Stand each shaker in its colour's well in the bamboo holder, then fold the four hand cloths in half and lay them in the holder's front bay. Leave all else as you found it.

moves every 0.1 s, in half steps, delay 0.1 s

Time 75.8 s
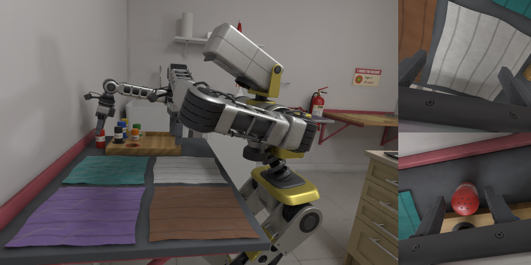C514 R389573505475597494478500598060e469531536 L483555442500600500472500596110e504518375

R500522500
R501512498
hold
hold
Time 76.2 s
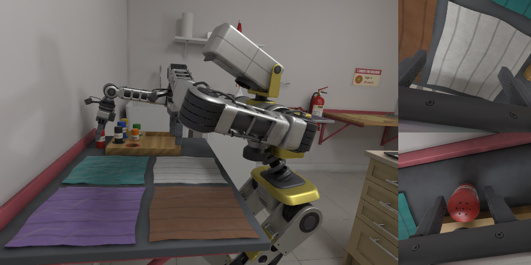C514 R389577505475597494478500598060e469532536 L483555442500600500472500596110e504518375

hold
R500500500500500500495
hold
R500500500500500500495
R500500500500500500495
hold
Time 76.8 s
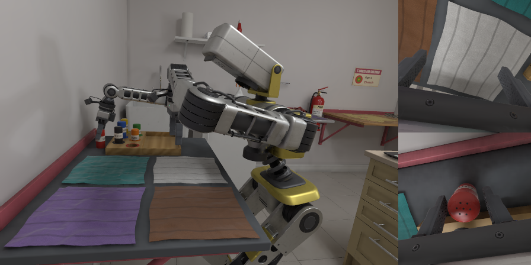C514 R389577505475597494478500598055e469533536 L483555442500600500472500596110e504518375

R500500500500500500495
hold
R500500500500500500495
hold
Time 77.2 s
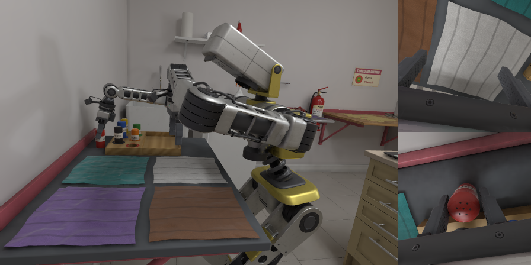C514 R389577505475597494478500598040e469532536 L483555442500600500472500596110e504518375

R500500500500500500495
hold
R500500500500500500495
R500500500500500500504
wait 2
R500492500
R500482500
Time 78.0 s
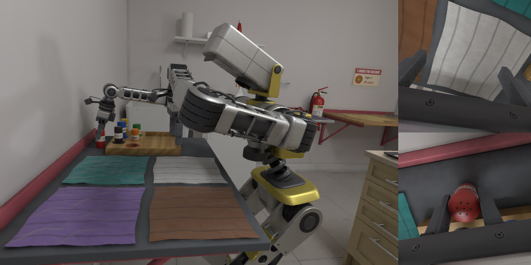C514 R389577505475597494478500598039e469532536 L483555442500600500472500596110e504518375

R500466500e497476495
R501454498
R501444496
R504440493
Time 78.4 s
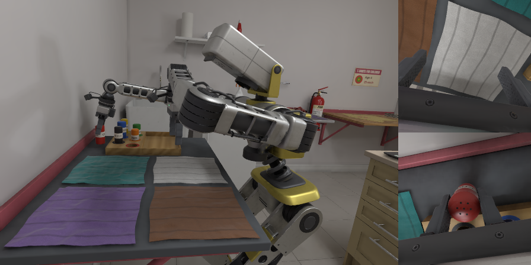C514 R389570505475597494478500598039e469529536 L483555442500600500472500596110e504518375

R509446484
R517456471
R525472455
R535482444
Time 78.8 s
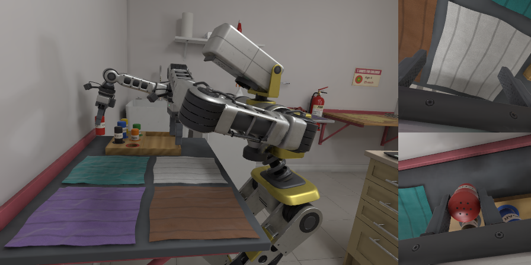C514 R391559501475597494478500598039e469524534 L483555442500600500472500596110e504518375

R544492442
R550498448
R558502465e509498526
R566500482
